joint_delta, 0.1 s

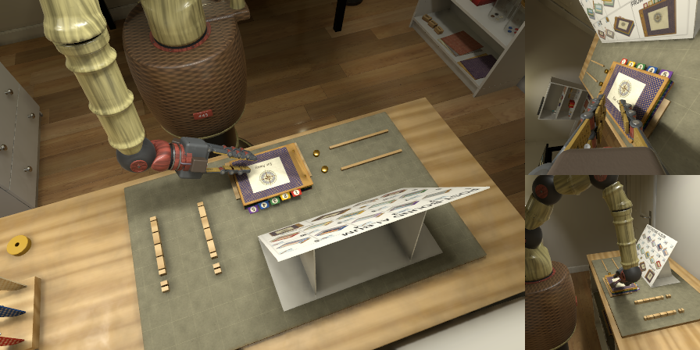R joints 21 35 32 105 64 61 -109, 454 75 97, -1 85 -53, 48 -46 -75, 28. Torso joints 287. Base. Camera 943 12 831, -51 11 -85, 28 96 -4

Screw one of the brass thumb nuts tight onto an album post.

R439468501512491446486500 B500500500
